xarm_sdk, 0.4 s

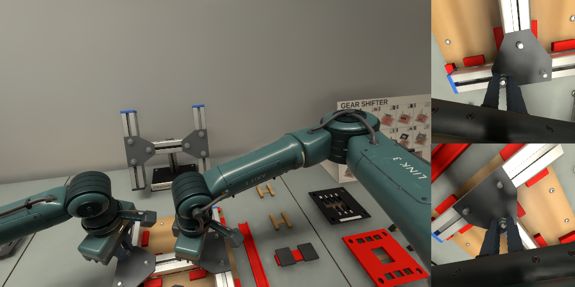R 324 -13 920, 0 0 -100, -92 39 0, 12. L 355 157 920, 0 0 -100, -92 39 1, 12. Base. Camera 115 -16 1384, 79 -15 -59, -18 -98 0
right.set_servo_cartesian([323.7, -13.2, 919.5, -179.9, 0.1, -112.9])
right.set_gripper_position(94)
left.set_servo_cartesian([355.3, 156.5, 919.7, 179.7, 0.1, -112.9])
left.set_gripper_position(94)
base.move(0.0, 0.0, 0.0)

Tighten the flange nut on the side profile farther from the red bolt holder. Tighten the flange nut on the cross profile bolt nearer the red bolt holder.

right.set_servo_cartesian([326.8, -13.6, 919.6, -179.9, 0.1, -120.0])
right.set_gripper_position(0)
left.set_servo_cartesian([354.8, 152.0, 919.8, 180.0, 0.0, -120.1])
left.set_gripper_position(0)
